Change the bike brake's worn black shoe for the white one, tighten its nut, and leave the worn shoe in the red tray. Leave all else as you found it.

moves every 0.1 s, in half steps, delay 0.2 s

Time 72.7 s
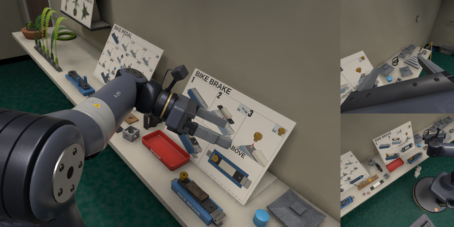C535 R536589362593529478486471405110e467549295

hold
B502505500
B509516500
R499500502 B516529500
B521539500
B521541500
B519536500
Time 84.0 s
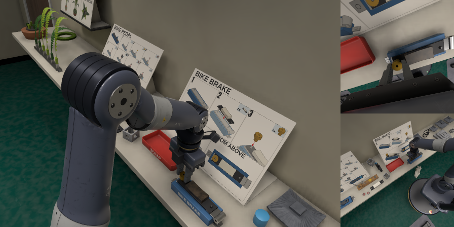C535 R520660393500600500560500420026e476553340

hold
R501500498500504500510
R501500498500514500500
R501500498500550500500
R501498498500588500500
R500498500500606500500
R500500500498608500500
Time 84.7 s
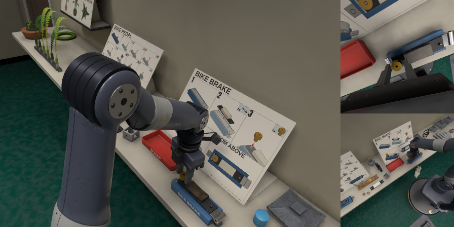C535 R520661393500600500536500407036e477553340

R500500498498610500500
R500500498500610498500
R500498498500610498500
R500498500498610500500
R500500500500610500500
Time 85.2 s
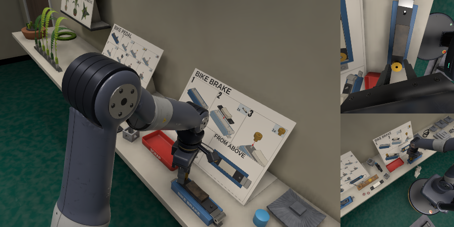C535 R520661393500600500440500420036e476553340

R500500498500608500500
R500498498500608500500
R502500500500610500500
R500500500498610500500
R500500498498610500500
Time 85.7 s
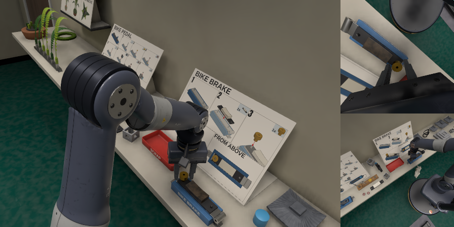C535 R520660393500600500401500511036e476553340

R500500498500608500500
R500498498500610500500
R500498500500610500500
R500500500500610500500
R500500498500610500500
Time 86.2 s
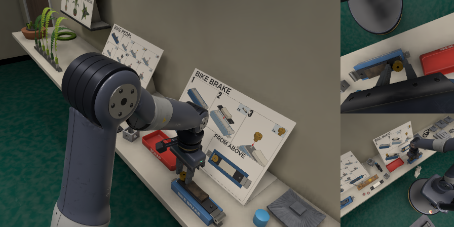C535 R520660393500600500467500595036e477553340

R501500498498610500500
R501498498498612500500
R500500500500610498500
R500500500500610498500
R500500498500608500500
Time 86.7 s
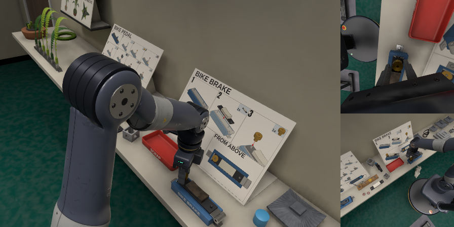C535 R521661393500600500557500582036e477553340

R500498498500610500500
R500498498500610500500
R500500500500610500500
R500500500498604500500
R500500498498564500500
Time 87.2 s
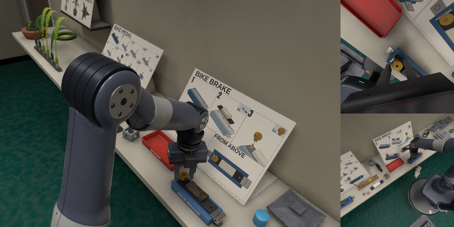C535 R520661393500600500600500494036e477553340

R500500498
hold
hold
R500500500500496500485
R500500500500488500500
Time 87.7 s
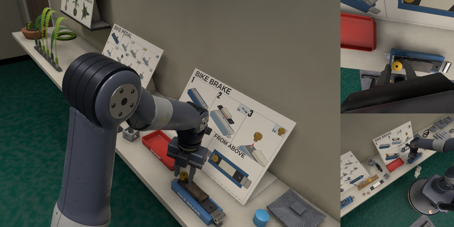C535 R520661393500600500590500457036e477553340

R500500500502450500500
R500498498502412500500
R500498498500394500500
R500498498500392500493
R500498498500390502504
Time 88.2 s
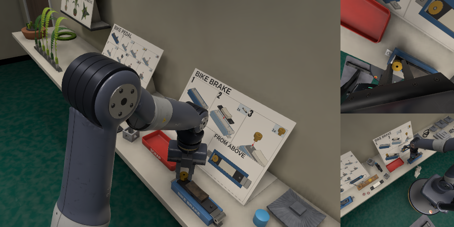C535 R520661393500600500599500512026e477553340

R500498498500388502500
R498498499500390502500
R498498499500392502500
R498498499500390502500
R497498497500390502500
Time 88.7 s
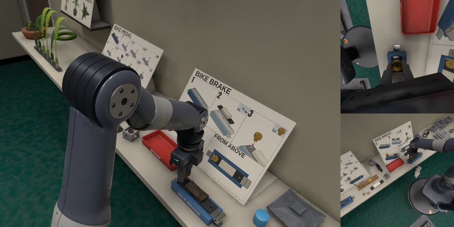C535 R521661394501600500541500591026e477553340

R497498497500390502500
R497498497500388502500
R497498497500390502500
R497498497500392502500
R497498495500392502500
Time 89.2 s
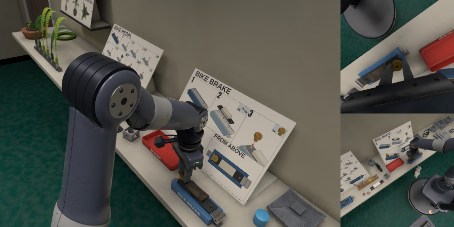C535 R521661394501600500443500582026e476553340

R497498495500390502500
R499498494499390502500
R499498494499392502500
R499498494500390502500
R499498494500390502500
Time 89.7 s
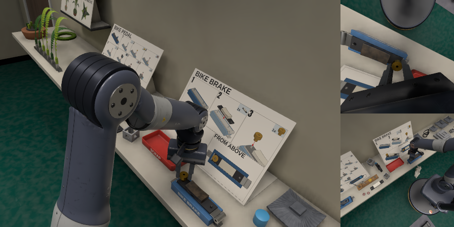C535 R520661394501600500400501493026e476553340

R499498494500390500500
R501498494500392500500
R501498496500390500500
R501498496500390500500
R501498496500392500500
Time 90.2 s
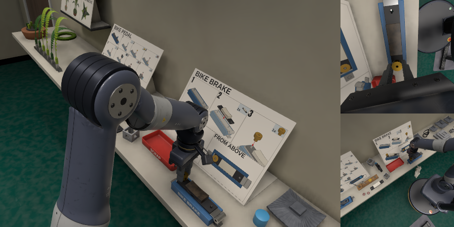C535 R520660394500600501455501411026e476553340

R501498496500392500500
R501498498500392500500
R501498498500398500500
R501500498500436500500
hold
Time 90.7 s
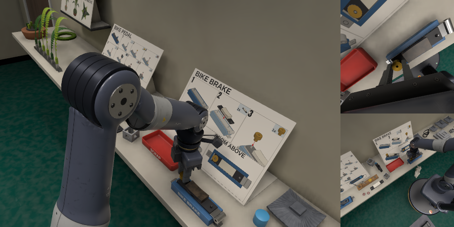C535 R520660394500600500551500414026e476553340

R501500498500496500500
hold
hold
R501500498500504500510
R501500498500514500500
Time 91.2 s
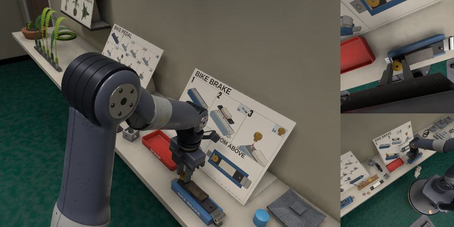C535 R520660393500600500560500420026e476553340

R500500498500550500500
R500498500500588500500
R500498500500606500500
R500500498500608500500
R500500498500608500500
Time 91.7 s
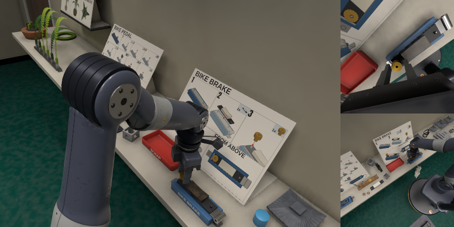C535 R520660393500600500506500400036e477553340

R500498500498612500500
R500498500498612500500
R500500498500610500500
R500500498500610498500
R500500498498610500500
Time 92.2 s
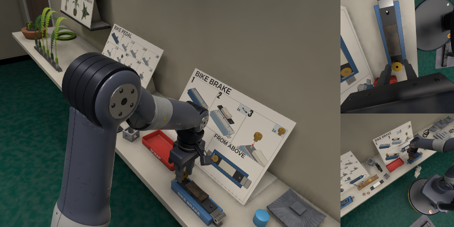C535 R520660393500600500418500443036e476553340

R500500500498610500500
R502498500500610500500
R500498498500608500500
R500498498500610500500
R500500500500608500500
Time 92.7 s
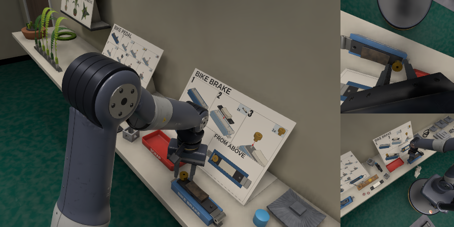C535 R520660393500600500409500541036e477553340

R500500500500610500500
R500500498498612500500
R500498498498608500500
R500498498500610500500
R500500498500610498500
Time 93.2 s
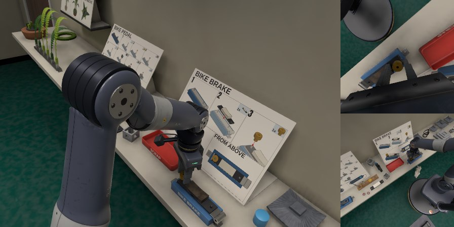C535 R520660393500600500498500600036e477553340

R500500500500608498500
R500500500500612500500
R501498498500608500500
R501500498500608500500
R500500500500610500500
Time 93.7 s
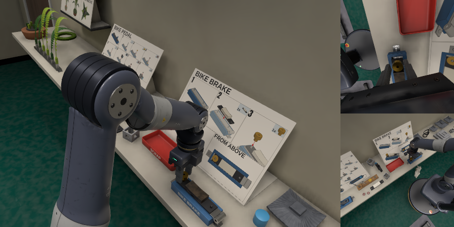C535 R520660393500600500579500562036e476553340

R500500500500610500500
R500498498498608500500
R500498498498600500500
R500500500500562500500
R500500500500522500500
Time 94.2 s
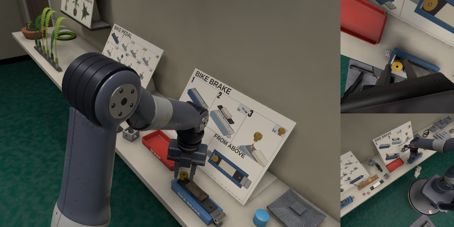C535 R520660393500600500594500466036e477553340

hold
R500498498
hold
hold
R500500498500498500485
R500500500500488500500
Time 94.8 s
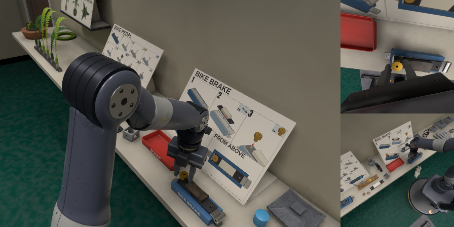C535 R520660393500600500590500457036e477553340

R500498500502450500500
R500498500502412500500
R500498500502394500500
R500498500502392500493
R500498498500388502504
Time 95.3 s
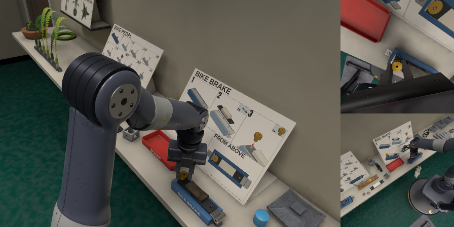C535 R520660393500600500599500511026e477553340

R498498499500390502500
R498498499500390502500
R498498499500392502500
R498498499500392502500
R498498499500390502500
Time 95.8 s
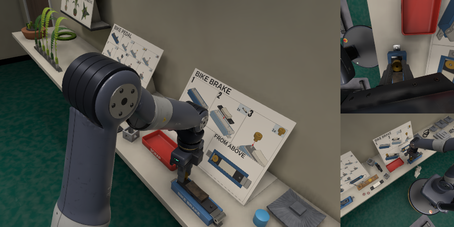C535 R521660394501600500541500591026e477553340

R497498497500390502500
R497498497500390502500
R497498497500392502500
R497498497500392502500
R497498497500392502500
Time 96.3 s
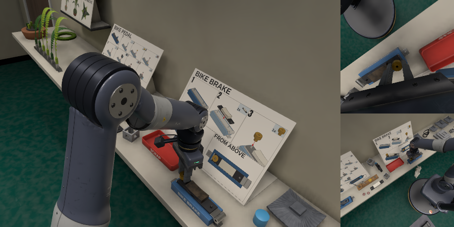C535 R521660394501600500443500582026e476553340

R497498497500390502500
R497498495499390502500
R499498494499392502500
R499498494500392502500
R499498494500392502500
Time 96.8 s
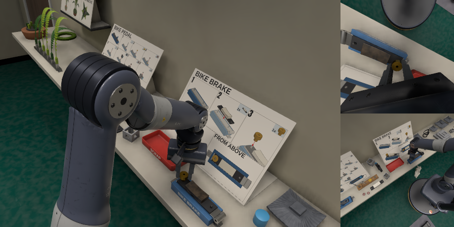C535 R520660394501600500400501493026e476553340

R499498496499390502500
R501498496498390500500
R501498496500390500500
R501498496500388500500
R501498496500390500500
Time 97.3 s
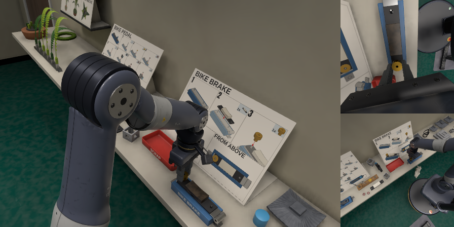C535 R520660394500600500454500411026e476553340

R501498496500390500500
R501498498500390500500
R501498498500398500500
R501498498500434500500
hold
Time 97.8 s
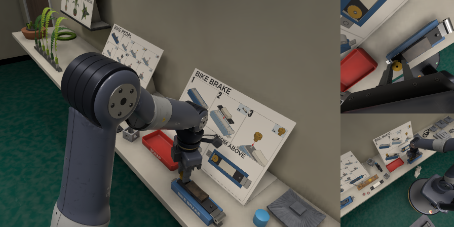C535 R520660393500600500551500414026e476553340

hold
hold
R501498498500502500510
R501498498500512500500
R500500498500550500500
R500500500500588500500
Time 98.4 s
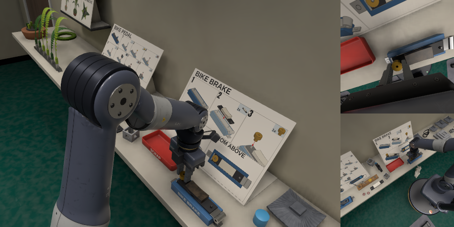C535 R520660393500600500558500418034e476553340

R500500500500606500500
R500500498500610500500
R500500498500610500500
R500498500500608500500
R500498500498610500500
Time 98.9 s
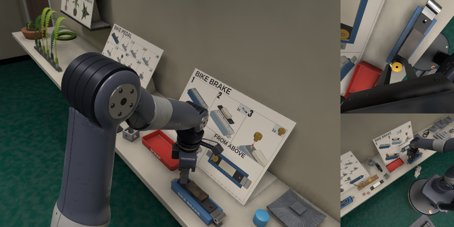C535 R520660393500600500477500403036e476553340

R500500498498610500500
R500500498500608500500
R500500498500612500500
R500498500500610500500
R500500500498612500500
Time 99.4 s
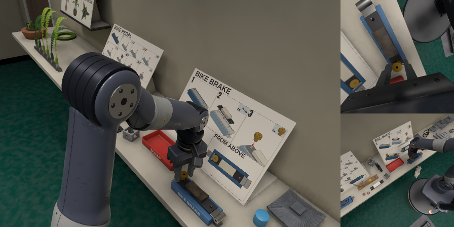C535 R520660393500600500405500469036e476553340

R500500498498608500500
R500500498500610500500
R500498498500610498500
R500498498500608500500
R500500500500610500500
